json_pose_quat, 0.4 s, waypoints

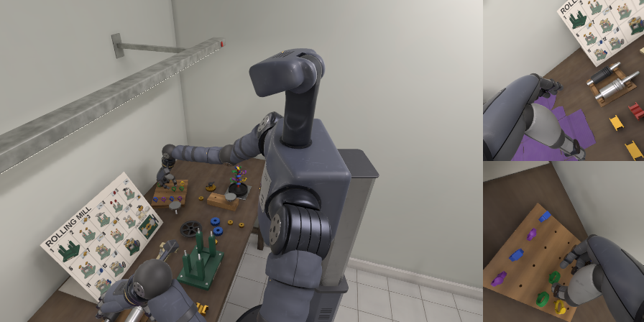R 546 -538 61, -37 -17 -92, 93 0 -37, 15, tips 14 26 124, 16 69 125, 6 43 74, -10 40 66, -21 39 60. L 455 239 289, 0 0 -100, -95 30 0, 96, tips 15 12 123, 21 -106 124, 4 -106 125, -13 -107 122, -28 -104 102. Base. Camera 190 622 981, -1 -84 -55, -100 0 1
{"right": {"position": [0.546, -0.538, 0.061], "rotation": [0.075, -0.680, -0.704, 0.191], "gripper": 0.015, "thumb": [0.014, 0.026, 0.124], "index": [0.016, 0.069, 0.125], "middle": [0.006, 0.043, 0.074], "ring": [-0.010, 0.040, 0.066], "little": [-0.021, 0.039, 0.060]}, "left": {"position": [0.455, 0.239, 0.289], "rotation": [0.001, -0.593, 0.806, -0.001], "gripper": 0.096, "thumb": [0.015, 0.012, 0.123], "index": [0.021, -0.106, 0.124], "middle": [0.004, -0.106, 0.125], "ring": [-0.013, -0.107, 0.122], "little": [-0.028, -0.104, 0.102]}, "base": [0.000, 0.000, 0.000]}

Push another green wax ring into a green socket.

{"right": {"position": [0.540, -0.540, 0.046], "rotation": [0.075, -0.679, -0.706, 0.190], "thumb": [0.015, 0.026, 0.124], "index": [0.015, 0.068, 0.125]}}
